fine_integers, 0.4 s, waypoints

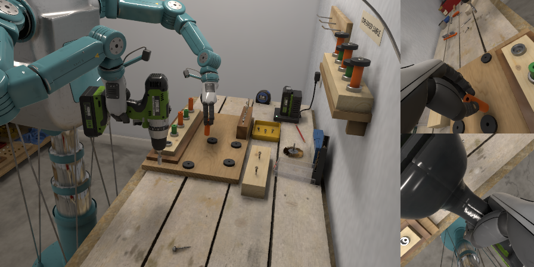R 346 -183 257, -8 73 -68, 7 -67 -74, 0, tips 15 58 109, 21 44 88, 5 37 78. L 508 133 121, 1 0 -100, -34 94 0, 12, tips 15 -34 124, 21 -60 125, 4 -62 125. Base. Camera 748 -1034 648, -20 88 -44, 97 24 3
34616,-18251,25654,-23092,-1270,604,0,1452,5847,10876,2090,4434,8795,490,3708,7844,50811,13280,12102,-5416,30891,13,1202,1525,-3382,12356,2087,-6004,12492,394,-6163,12497,0,0,0

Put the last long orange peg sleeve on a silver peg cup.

34557,-18365,26074,-23299,-1375,388,0,2026,8987,8048,1905,3260,7482,574,3488,6871,43469,6786,13532,-4674,31074,54,0,1624,-4681,11947,2087,-5104,12192,394,-5563,12297,2,14,0
